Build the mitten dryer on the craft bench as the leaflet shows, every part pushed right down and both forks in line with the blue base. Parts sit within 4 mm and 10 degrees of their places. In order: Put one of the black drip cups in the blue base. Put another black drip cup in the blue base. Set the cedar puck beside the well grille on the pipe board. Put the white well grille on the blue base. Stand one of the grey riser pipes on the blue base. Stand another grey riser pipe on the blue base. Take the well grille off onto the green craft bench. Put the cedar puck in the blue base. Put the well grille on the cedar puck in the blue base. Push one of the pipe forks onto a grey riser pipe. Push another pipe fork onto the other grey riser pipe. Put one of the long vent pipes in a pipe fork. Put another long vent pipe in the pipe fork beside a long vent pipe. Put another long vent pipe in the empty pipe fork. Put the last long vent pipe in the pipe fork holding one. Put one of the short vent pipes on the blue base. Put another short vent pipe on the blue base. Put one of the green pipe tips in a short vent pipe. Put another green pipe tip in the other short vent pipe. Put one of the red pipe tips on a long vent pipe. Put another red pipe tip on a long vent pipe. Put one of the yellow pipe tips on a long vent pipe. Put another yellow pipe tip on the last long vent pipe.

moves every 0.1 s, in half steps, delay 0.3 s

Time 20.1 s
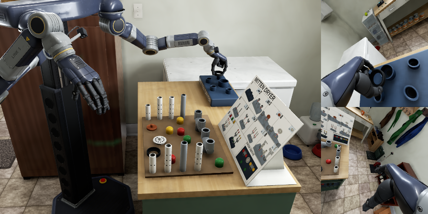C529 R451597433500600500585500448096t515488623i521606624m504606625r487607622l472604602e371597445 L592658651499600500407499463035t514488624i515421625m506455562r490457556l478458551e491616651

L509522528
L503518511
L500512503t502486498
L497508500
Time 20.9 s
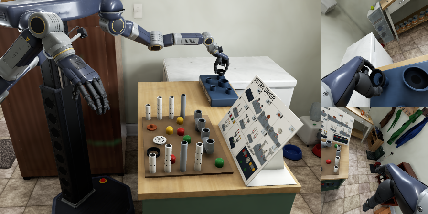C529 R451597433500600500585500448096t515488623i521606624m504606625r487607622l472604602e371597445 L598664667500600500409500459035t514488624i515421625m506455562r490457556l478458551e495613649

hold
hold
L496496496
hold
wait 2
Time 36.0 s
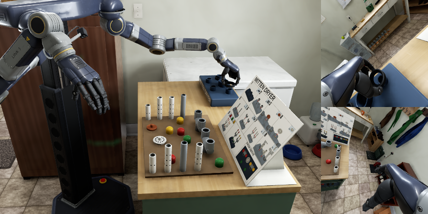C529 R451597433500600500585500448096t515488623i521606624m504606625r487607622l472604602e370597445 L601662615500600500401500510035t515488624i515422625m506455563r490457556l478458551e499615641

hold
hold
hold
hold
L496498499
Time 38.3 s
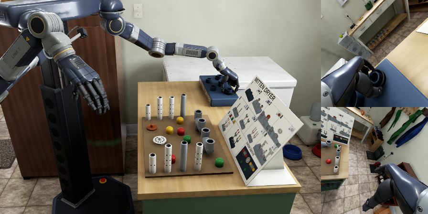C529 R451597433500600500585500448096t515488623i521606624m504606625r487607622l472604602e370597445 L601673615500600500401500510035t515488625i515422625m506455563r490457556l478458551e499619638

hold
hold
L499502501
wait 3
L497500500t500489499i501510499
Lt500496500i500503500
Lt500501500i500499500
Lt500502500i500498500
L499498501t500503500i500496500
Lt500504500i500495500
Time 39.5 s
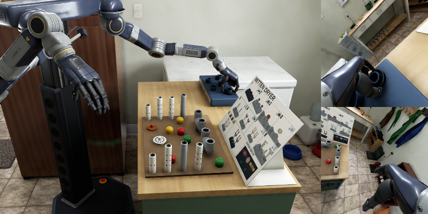C529 R451597433500600500585500448096t515488623i521606624m504606625r487607622l472604602e371597445 L601673615500600500401500510037t515490625i514421625m506455563r490457556l478458551e499619638

Lt500509500i500487500m500501505r500502504l501502503
Lt500506500m500501506r500501503l500501503
Lt500503500i501490500m500500506r500502507l500502505
Li501499500m500500506r500500504l500501503
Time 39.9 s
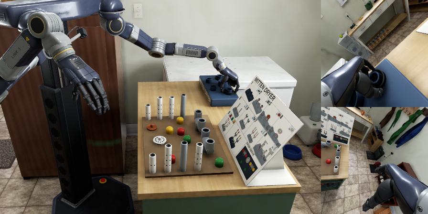C529 R451597433500600500585500448096t515488623i521606624m504606625r487607622l472604602e370597445 L601673615500600500401500510045t515495625i514415625m506456564r490458557l478459552e499619638

Lm500500505r500500504
Li500503500m500501504r500500502l501500502
Lm500500502r500500502
Lr500500502
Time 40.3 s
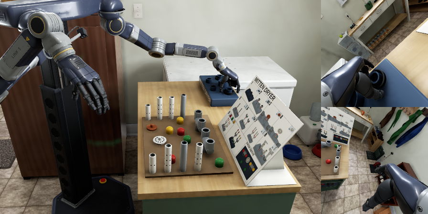C529 R451597433500600500585500448096t515488623i521606624m504606625r487607622l472604602e370597445 L601673615500600500401500510052t515498625i515407625m506456571r490459563l478460556e499619638

L499484501t500493500i500508500r500501502l500500502
L497462500t500489500i500512500
L486438492t500489500i500512500
L470422479500502500500t500490500i500512500e492488528
L450426466500504500500t500491500i500512500e484494531
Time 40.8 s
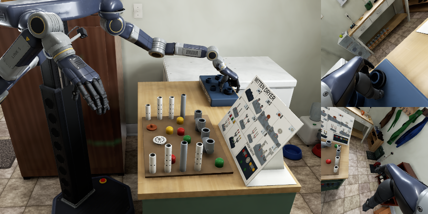C529 R451597433500600500585500448096t515488623i521606624m504606625r487607622l472604602e370597445 L601672615500600500401500510048t515497625i515411625m506456574r490459565l479461558e499619638

L430444452500506500500t500491500i500507500
L418462444501508501500t500491500i500505500
L414476440500510503500t500499499i500505499
L412484438499512501500t501495498i501510498m500500498r500500498l501500498e472522509
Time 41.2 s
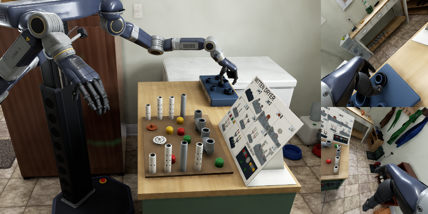C529 R451597433500600500585500448096t515488623i521606624m504606625r487607622l472604602e371597445 L593656610501600500401501512024t515482625i515429626m506456574r490460566l478461560e495618645

L412488438499514501500t500499500i500501500m500500501r501500500l501500500
L412488438500514503500t500494500i500503500m500500499r500500499l501500500
L412488438500514503500t501491499i501505499m500500497r500500497l500500498
L412488438499514501500t501500500i499499500m500500501r500500501l500500501e486516497
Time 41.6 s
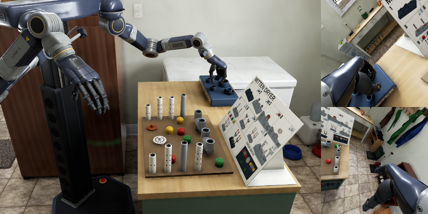C529 R451597433500600500585500448096t515488623i521606624m504606625r487607622l472604602e371597445 L575651597501600500402501520014t515476623i516436624m506456573r490460565l479461559e488624647

L411488437499516501500t500503501i499495501m500500502e490512496
L411488437500516503500t499504501i499494501r500500502l500500502e494512492
L412488438500516503500e500512486
L412488438500516500500e502510483
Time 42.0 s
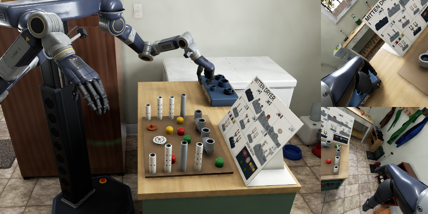C529 R451597433500600500585500448096t515488623i521606624m504606625r487607622l472604602e371597445 L556648583501600500405501530009t516471624i516437625m506457573r490460565l479461559e484628647

L412488438500514500500e508508480
L414488440499514501500e515506473
L414488440500514503500e522504468
L414488440501514501500e529504461
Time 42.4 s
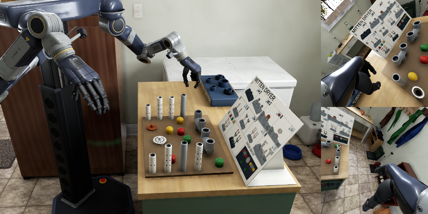C529 R451597433500600500585500448096t515488623i521606624m504606625r487607622l472604602e371597445 L537645569501600500409501541014t515473624i515433625m506456574r490460566l479461560e483631643

L414488440500514500500e532502455
L414492440499512501500e533502448
L414502440499510501500e530504440
L418520444500510500500e516512443
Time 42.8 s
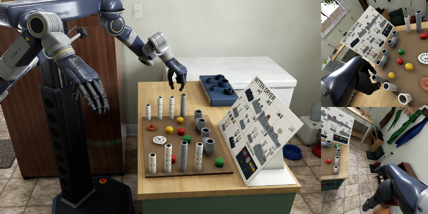C529 R451597433500600500585500448096t515488623i521606624m504606625r487607622l472604602e371597445 L520643557500600500413500549014t515473624i515433625m506456574r490460566l479461560e487631638

L427542449500508500500e496520455
L444564463500506500500e477524481
L467582479e465524513
L486582495e467516529
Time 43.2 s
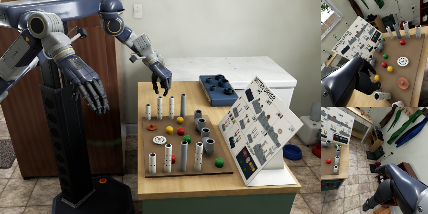C529 R451597433500600500585500448096t515488623i521606624m504606625r487607622l472604602e371597445 L500645543500600500418500557014t515473624i515433625m506456574r490460566l479461560e492634623

L496566502
L500548503
L500532503
L499518501
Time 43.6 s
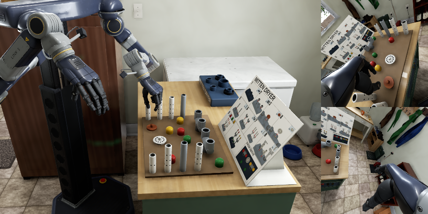C529 R451597433500600500585500448096t515488623i521606624m504606625r487607622l472604602e371597445 L493660538500600500419500558014t515473624i515433625m506456574r490460566l479461560e487637626

L499510501
L500506503
hold
hold
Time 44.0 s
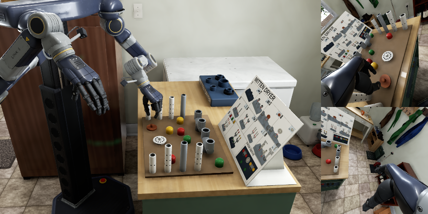C529 R451597433500600500585500448096t515488623i521606624m504606625r487607622l472604602e371597445 L493668538500600500419500558014t515473624i515433625m506456574r490460566l479461560e484638629

hold
hold
L497516503t500498500i500502500
L496534502t500495499i500503499r500500499l500500499
L496540502t500499500i500502500r500499500l501500500
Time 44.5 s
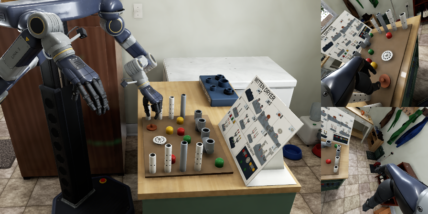C529 R451597433500600500585500448096t515488623i521606624m504606625r487607622l472604602e371597445 L494669538500600500419500558014t515473624i515433625m506456574r490460566l479461560e484638630

L497538503t500496499i500503499
L500532503t501493499i501506499m500500497r500499498l500500498
L499522501t500499500i499500500m499500500r500501500l500501500
L499512501t500497499i500503499m500500499r500500499l500500499
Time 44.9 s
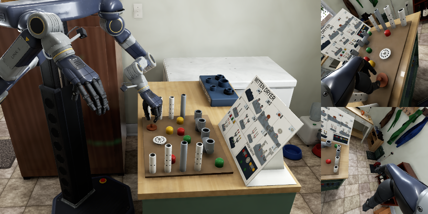C529 R451597433500600500585500448096t515488623i521606624m504606625r487607622l472604602e371597445 L493676538500600500419500558010t515471624i515435625m506456574r490460566l479461559e483638631

Lt499505501i499496501m500500502r500500501l500500501
hold
Lt500505501
Lt500497500i500502500
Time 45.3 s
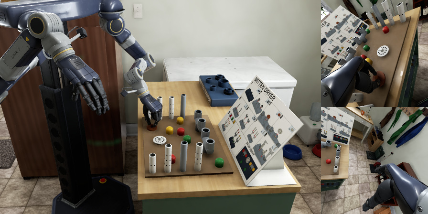C529 R451597433500600500585500448096t515488623i521606624m504606625r487607622l472604602e371597445 L493680538500600500419500558005t515467623i516438624m506456573r490460565l479461559e482638632

Lt500495500i500504500
L500500503
Lt500496500i500504500
Lt500496500i500504500
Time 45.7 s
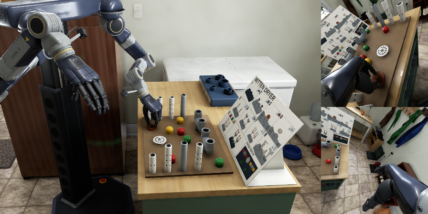C529 R451597433500600500585500448096t515488623i521606624m504606625r487607622l472604602e371597445 L493680538500600500419500558007t515468624i515437625m506456574r490459566l479461559e482638632

L499500501t500498500i500502500
Lt501495498i501506498m500500499
Lt501488495i502512495m500500497r500500497l500500497
Lt502483493i503517493l501500497
Lm500500497r500500497
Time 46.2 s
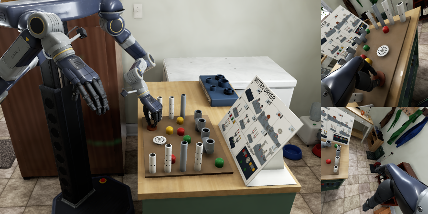C529 R451597433500600500585500448096t515488623i521606624m504606625r487607622l472604602e371597445 L493681538500600500419500558002t515465624i516440625m506456574r490459566l479461559e482638632

Lm500500497r500500497l501499498
Lm500500497l501500498
L499500504m500500497r500500497l500500498
Lm500500497r500500497l500500498
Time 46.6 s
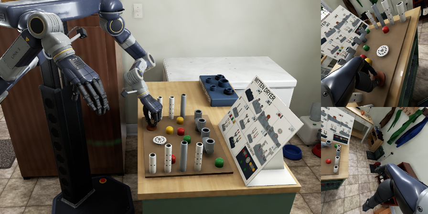C529 R451597433500600500585500448096t515488623i521606624m504606625r487607622l472604602e371597445 L493681538500600500419500558000t515464623i516441625m506456570r490460562l479461556e482638632

hold
Lm500500497r500499497l500499498
hold
L499492501m500500497r499499498l500499498
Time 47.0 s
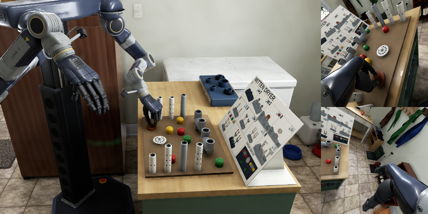C529 R451597433500600500585500448096t515488623i521606624m504606625r487607622l472604602e371597445 L493681538500600500419500558001t515464623i516441625m507456567r491460559l479460553e482638632

L499476501
L499474501
L500486503m500499499r500498499l500499499
hold
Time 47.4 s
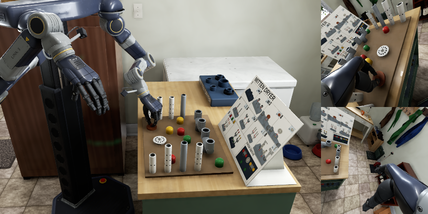C529 R451597433500600500585500448096t515488623i521606624m504606625r487607622l472604602e371597445 L493678538500600500419500558001t515464623i516441625m507456564r490459556l478459551e482638632

hold
hold
L497474503
L499446501
L499420501e519498474
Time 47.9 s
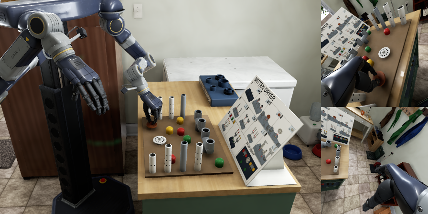C529 R451597433500600500585500448096t515488623i521606624m504606625r487607622l472604602e371597445 L493677538500600500419500558001t515464623i516441625m507455563r490457556l478458550e482638632

L500402503e527496463
L503392506e536490451
L509396508e544482451
L534414522500498500500e541474478
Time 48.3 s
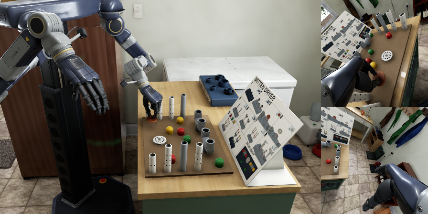C529 R451597433500600500585500448096t515488623i521606624m504606625r487607622l472604602e371597445 L493663538500600500419500558001t515464623i516441625m507455563r490457556l478458550e486638626

L562434540500494500500
L580462552500492500500
L588486559500490500500
L591502565501488499500e477494558
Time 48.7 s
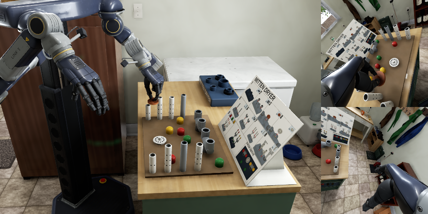C529 R451597433500600500585500448096t515488623i521606624m504606625r487607622l472604602e371597445 L499643541500600500418500557001t515464623i516441625m507455563r490457556l478458550e494633622

L589508566501488499500e476494554
L586512566501486499500e476496546
L583512566503486497500e480496536
L582512568503486497500e482494530
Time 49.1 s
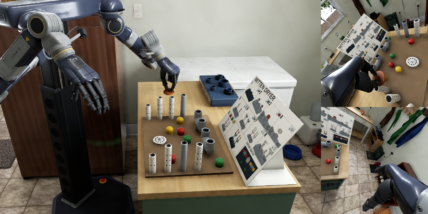C529 R451597433500600500585500448096t515488623i521606624m504606625r487607622l472604602e371597445 L518640554500600501414500550001t515464623i516441625m507455563r490457556l478458550e489632634

L582512570503484497500e486492526
L579512573504484498500e491490521
L578512575504484498500e495490520
L575512575503484497500e498490517
